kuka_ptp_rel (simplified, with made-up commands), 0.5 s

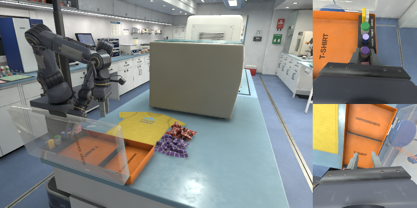R joints 23 37 20 71 -33 74 -18, 549 -361 245, 1 0 -100, 34 -94 0, 40. L joints -44 75 14 94 -40 -3 -6, 275 -317 66, -4 -64 -76, -100 6 0, 31. Torso joints 595. Base. Camera 1057 -1016 579, -35 87 -34, 93 38 2

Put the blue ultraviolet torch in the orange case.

R: PTP_REL {A1 0.01, A2 0.05, A3 0.00, A4 -0.07, A5 0.00, A6 0.02, A7 -0.04}
L: PTP_REL {A1 -0.03, A2 0.42, A3 -0.19, A4 -0.19, A5 0.02, A6 -0.28, A7 -0.10}
L: GRIP(27.4)
